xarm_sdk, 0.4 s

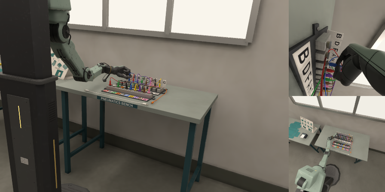R 853 -101 942, 10 -93 -36, 98 3 21, 0, tips 20 46 127, 25 64 130, 8 53 80, -13 49 72. Base. Camera -903 -837 1400, 90 31 -31, 34 -94 7
arm.set_servo_cartesian([853.2, -100.6, 942.5, 150.4, 65.5, 64.3])
arm.set_gripper_position(0)
arm.move_thumb(20.5, 46.0, 127.3)
arm.move_index(25.0, 64.1, 130.0)
arm.move_middle(8.3, 52.9, 80.0)
arm.move_ring(-13.3, 48.7, 72.2)
base.move(0.0, 0.0, 0.0)

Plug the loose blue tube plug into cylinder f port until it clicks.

arm.set_servo_cartesian([851.6, -101.7, 925.0, 151.6, 65.7, 65.3])
arm.set_gripper_position(4)
arm.move_thumb(25.6, 65.6, 116.0)
arm.move_index(29.5, 44.4, 117.2)
arm.move_middle(8.3, 53.4, 77.1)
arm.move_ring(-13.3, 50.0, 68.6)
base.move(0.1, 0.0, 0.0)
